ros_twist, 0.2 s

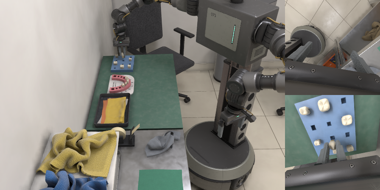R 342 -683 80, 0 1 -100, 79 -61 -1, 18. L 379 328 148, 0 -1 -100, 99 -14 0, 108. Base. Camera 1190 850 1096, -42 -65 -63, -82 58 -5

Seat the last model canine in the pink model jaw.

right_twist: {linear: {x: 0.000, y: 0.001, z: 0.078}, angular: {x: 0.00, y: 0.00, z: 0.00}}
right_gripper: {position: 0.000}
left_twist: {linear: {x: 0.000, y: 0.000, z: 0.000}, angular: {x: 0.00, y: 0.00, z: 0.00}}
left_gripper: {position: 0.108}
cmd_vel: {linear: {x: 0.000, y: 0.000}, angular: {z: 0.00}}
